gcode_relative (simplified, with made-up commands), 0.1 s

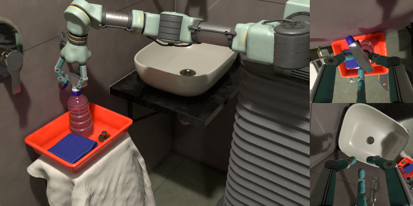R 591 -198 1126, 0 0 -100, 0 100 0, 30, tips 0 -23 147, 20 12 147, -20 12 147. L 667 410 911, 22 8 -97, 35 -94 0, 42, tips 0 28 147, 24 -14 147, -26 -15 146. Camera -185 1056 1482, 52 -66 -54, -79 -61 -1

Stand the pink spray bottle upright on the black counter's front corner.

T1 G91 G1 X0.0 Y0.0 Z0.0 A0.0 B0.0 C0.0 S30.4
T2 G91 G1 X0.0 Y0.0 Z0.0 A0.0 B0.0 C0.0 S32.8
T2 M100 (thumb) 0.0 -1.6 0.0
T2 M100 (index) -1.4 0.8 0.0
T2 M100 (middle) 1.1 1.1 0.0
